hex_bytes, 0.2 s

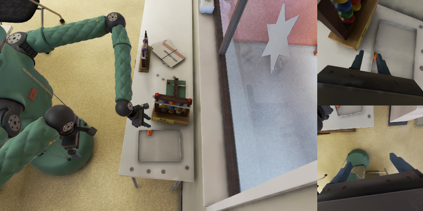R -292 836 305, 0 100 0, 10 0 -100, 110. L -29 1140 537, 57 82 1, 2 0 -100, 37. Base. Camera 1221, 2 87 49, 100 -3 0

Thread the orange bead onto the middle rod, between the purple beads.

7FE8058018008008000007AF94F8C1800800800A91800800800
